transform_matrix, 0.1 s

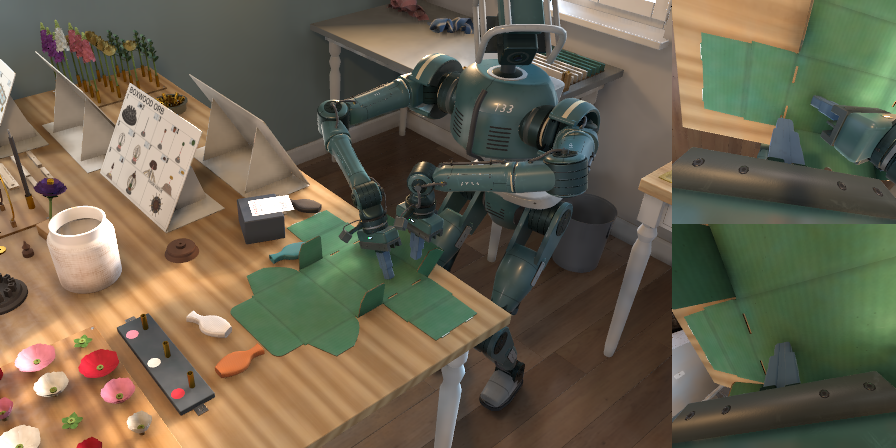R 487 23 16, 4 44 -90, -7 -90 -44, 0. L 471 92 109, 0 -1 -100, -8 -100 0, 0. Base. Camera 1521 892 1109, -57 -59 -57, -72 70 0
right matrix: 0.996 -0.074 0.044 0.487 -0.086 -0.896 0.436 0.023 0.007 -0.438 -0.899 0.016; gripper: 0.000
left matrix: 0.997 -0.083 0.004 0.471 -0.083 -0.997 -0.005 0.092 0.004 0.005 -1.000 0.109; gripper: 0.000
base: 0.000 0.000 0.000

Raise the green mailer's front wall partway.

right matrix: 0.996 -0.077 0.038 0.487 -0.086 -0.899 0.429 0.023 0.001 -0.430 -0.903 0.007
left matrix: 0.997 -0.074 0.035 0.501 -0.074 -0.997 -0.011 0.103 0.036 0.008 -0.999 0.144
